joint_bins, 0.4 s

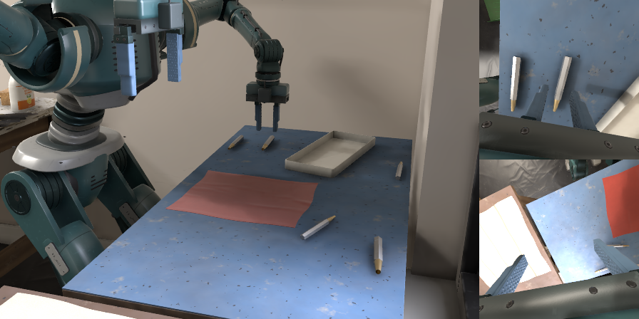R joints 148 63 -126 104 -63 102 -145, 391 -345 313, 0 0 -100, 0 100 0, 110. L joints 22 99 -42 135 82 -70 -39, 277 368 54, 1 0 -100, 99 17 1, 36. Torso joints 313. Base. Camera 878 -1055 475, -41 85 -32, 90 44 1

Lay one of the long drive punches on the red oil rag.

128 128 128 128 128 128 128 255 118 106 123 118 106 127 136 83 128 128 128 128
